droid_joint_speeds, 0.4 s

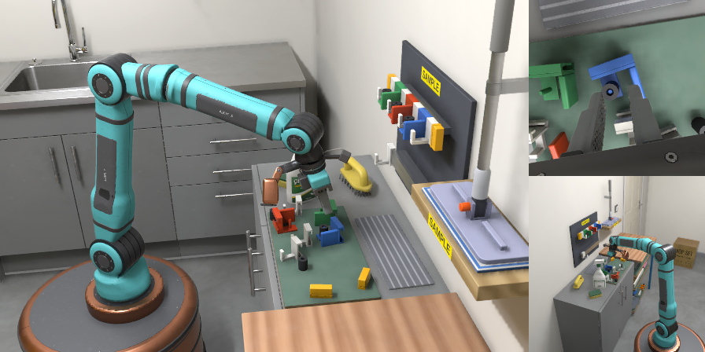R joints 31 6 98 10 64 142, 676 -335 920, 26 2 -97, 5 -100 -1, 24. Base. Camera 384 -1684 1730, 9 88 -46, 99 -12 -5

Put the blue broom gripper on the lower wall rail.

[0.07, 0.02, 0.09, 0.02, -0.10, -0.12, 0.78, 0.000, 0.000, 0.000]
